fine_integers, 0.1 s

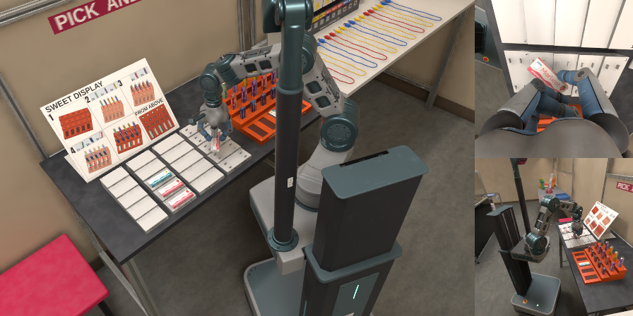R 412 228 937, 5 4 -100, 95 -30 4, 0, tips 0 23 127, 22 0 160, 0 -18 94, -22 0 160. Base. Camera -615 425 1875, 68 -18 -71, -31 -95 -6
41217,22832,93664,-25276,-18539,-1068,0,0,2315,12672,2172,0,15989,0,-1762,9384,-2203,0,16009,0,0,0

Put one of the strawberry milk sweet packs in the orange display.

42457,17684,93456,-23807,-20720,-958,24,0,2842,12053,428,0,15206,0,-2256,9434,-430,0,15221,1,4,4
